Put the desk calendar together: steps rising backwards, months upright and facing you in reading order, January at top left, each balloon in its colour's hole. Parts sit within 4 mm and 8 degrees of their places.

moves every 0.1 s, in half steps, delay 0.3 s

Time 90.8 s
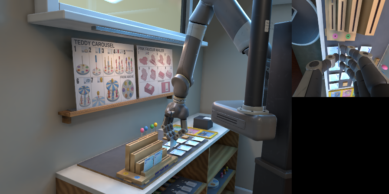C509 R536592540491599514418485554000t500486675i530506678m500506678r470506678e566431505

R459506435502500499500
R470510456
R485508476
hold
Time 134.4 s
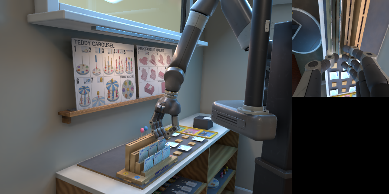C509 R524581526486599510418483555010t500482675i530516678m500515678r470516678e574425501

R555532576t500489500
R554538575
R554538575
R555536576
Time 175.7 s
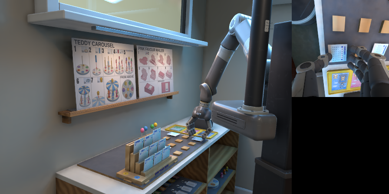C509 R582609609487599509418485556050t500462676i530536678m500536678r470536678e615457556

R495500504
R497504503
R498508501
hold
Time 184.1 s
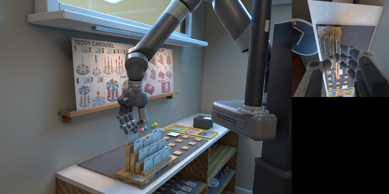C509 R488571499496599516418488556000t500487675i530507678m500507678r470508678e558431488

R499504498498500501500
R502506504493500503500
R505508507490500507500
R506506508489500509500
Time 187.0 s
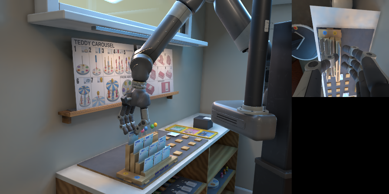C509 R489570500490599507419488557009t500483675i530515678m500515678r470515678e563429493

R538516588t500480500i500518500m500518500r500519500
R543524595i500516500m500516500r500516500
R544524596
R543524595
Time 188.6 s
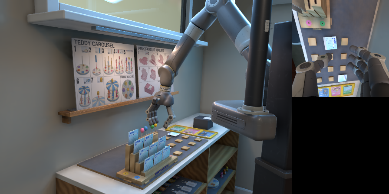C509 R523584578489599507419487557050t500462676i530535678m500536678r470536678e581440533

R542524595
R542524595
R543524595503500501500
R543524595
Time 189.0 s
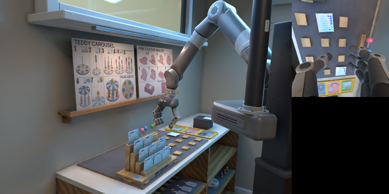C509 R533590599488599508418486556050t500462676i530536678m500536678r470536678e587449545

R541524594
R538530588
R534536577
R522538550503500501500
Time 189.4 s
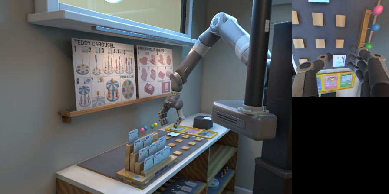C509 R542595620488599508418485556050t500462676i530536678m500536678r470536678e593460556

R509534520
R502520504
R500506500
R500502500
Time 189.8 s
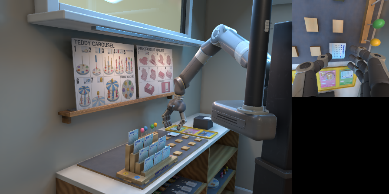C509 R547604631487599508418485556050t500462676i530536678m500536678r470536678e595471562

hold
hold
hold
hold
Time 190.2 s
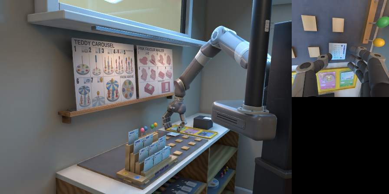C509 R547605632487599509418485556050t500462676i530536678m500536678r470536678e595471562

R498512496
R496522495500498500500
R497524497
R500516500
R497508503
R493504505
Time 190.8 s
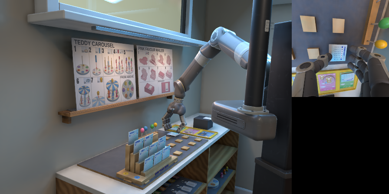C509 R547608631487599509418485555050t500462676i530536678m500536678r470536678e594473563

R493504503
R496506502
R501506502
hold
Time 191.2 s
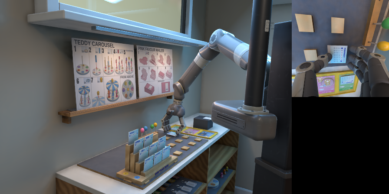C509 R546610632487599509418485555050t500462676i530536678m500536678r470536678e594475564

Rt500500501
hold
R498502501
hold
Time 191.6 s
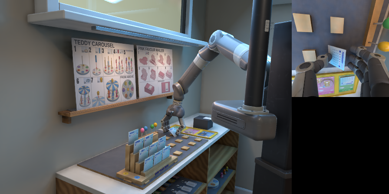C509 R546611632487599509418485555051t500462675i530536678m500536678r470536678e593476564

Ri500496500m500497500r500497500
R502502499501500502500t500501500i500488500m500488500r500489501
R506500498i500488500m500488500
R505500496502500504500i500488500m500488500r500488500
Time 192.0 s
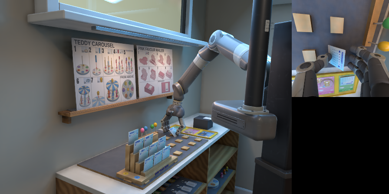C509 R546610632488599509418485555051t500461676i530535678m500535678r470535678e593476564

R505500496t500503499i500501499m500501499r500501499
R507500495502500504500t500508499i500500499m500500499r500499499
R507500495t500510498i500499499m500499499r500499499
R507500495501500502500
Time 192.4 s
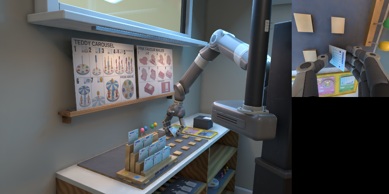C509 R547611631486599510418483555038t500462676i530522678m500523678r470524678e595475564

R505500496501500502500t500506499i500497500m500497500r500497500
R506500498501500502500t500505500i500497500m500497500r500497500
R507500497501500502500t500499502i500500501m500500501r500499501
R507496495t500506502i500497501m500497501r500496501
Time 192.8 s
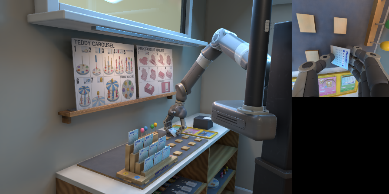C509 R548611630484598510419481555028t500472674i530522677m500522677r470523677e597474564

R507492495499500498500t500510501i500496501m500496501
R510484493498500496500i500495500m500495500r500495500
R510484493498500496500t500506500i500495500m500495500r500495500
R506490498t500502499i500498499m500498499r500497499
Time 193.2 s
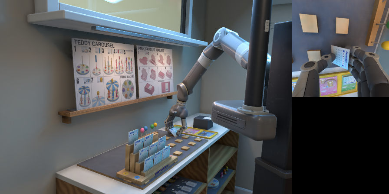C509 R549610629484598511419481555020t500477676i530519678m500520678r470520678e598472563

Rt500505498i500496499m500496499r500496499
Rt500501500i500499500m500499500r500499500
hold
R502498499
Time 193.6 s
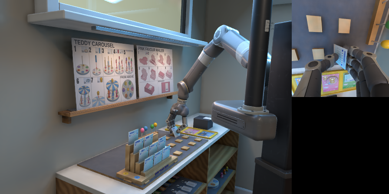C509 R551608629485598510418482555009t500483675i530515678m500515678r470515678e598470562

R503496497t500501500i500499500m500498500r500498500
R506490493499500498500t500502499m500499499
R511482491497500497500t500501500i500498500m500499500
R514482492t500504500i500495500m500496500r500495500
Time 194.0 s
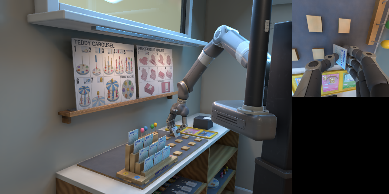C509 R551607628485598510418482555008t500484676i530514678m500515678r470515678e599470562

R514486492r500495500
R510490493t500504500i500495500m500496500r500495500
R506492498t500504500m500495500r500496500
Rt500502499i500499499m500500499r500499499
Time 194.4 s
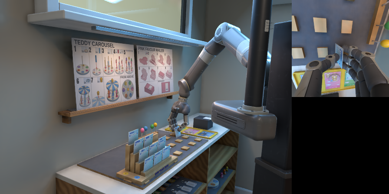C509 R554604626487599509418484555002t500486676i530510678m500511678r470510678e600466561

R500498500t500504497i500498498m500500499r500498498
R500494500t500507497i500497498m500498499r500497498
R500488500
R500482500
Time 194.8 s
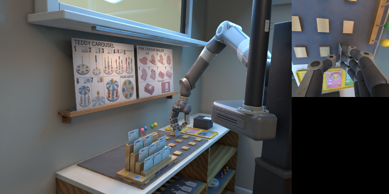C509 R554603626487599509418484555000t500488676i530509678m500510677r470509678e601465560

R500478500i500496499r500496499
R501482497
Rm500497499
R500500500
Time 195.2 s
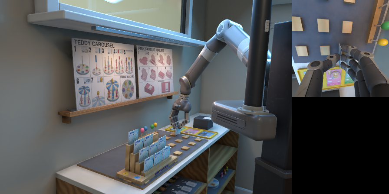C509 R554599626487599509418484555000t500488675i530509678m500509678r470509678e601463559

hold
R500498500
R497486493
R492474482
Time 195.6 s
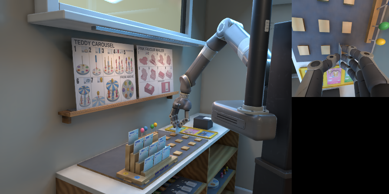C509 R554598626487599509418484555000t500488675i530509678m500509678r470509678e601462559

R480468454501500497500
R467468425
R459468406501500497500
R458468403500500496500
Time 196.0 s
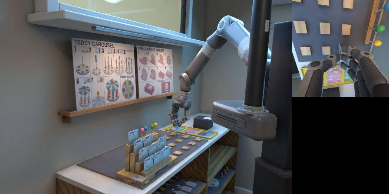C509 R552594621487599509418484555000t500488675i530509678m500509678r470509678e600457555

R458468403
R457468401501500497500
R460468402500500496500
R458468403
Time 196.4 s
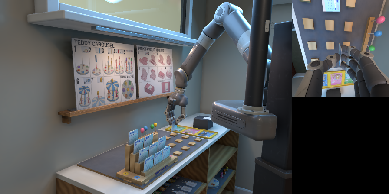C509 R544587603489599510418485555000t500488675i530509678m500509678r470509678e594447546

R457468401498498496500
R458468403
R458468403501500497500
R458470403
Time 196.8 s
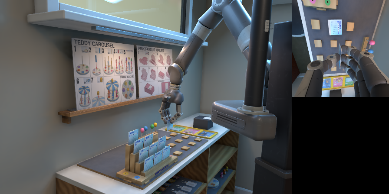C509 R534579578492599511417487555000t500488675i530509678m500509678r470509678e585434528

R455472402498500496500
R453474403498500496500
R450478404
R447482403
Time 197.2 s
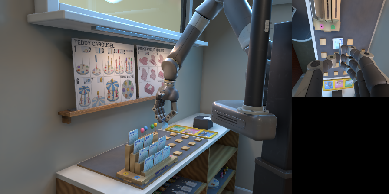C509 R524572556493599512417488555000t500488675i530509678m500509678r470509678e581427514

R445490404499498498500
R442496407
R439500411
R442500416
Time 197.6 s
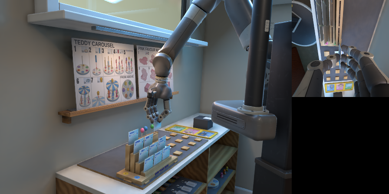C509 R513569535495599512417489554000t500488675i530509678m500509678r470509678e576425503

R454504435
R470510456500500500500
R483508477
hold
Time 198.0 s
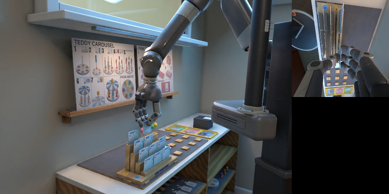C509 R500569517495599512417490554000t500488675i530509678m500509678r470509678e569427498

hold
R500500500
hold
hold
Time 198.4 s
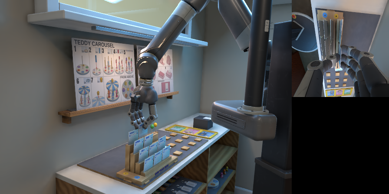C509 R498570514495599512417489554000t500488675i530509678m500509678r470509678e567428497

hold
hold
R499500498504500498500
R498502496506498498500
R498504494506498498500
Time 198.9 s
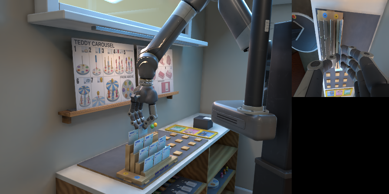C509 R498570514495599512417489554000t500488675i530509678m500509678r470509678e567428497

R498506496504500498500
R499506498
R499504498
R499502498
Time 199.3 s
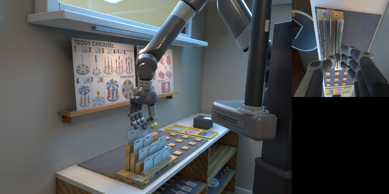C509 R498571513497599515416489553000t500488675i530509678m500509678r470509678e565428495

R499502498
R500506500496500502500
R502508504493500503500
R505510507490500507500
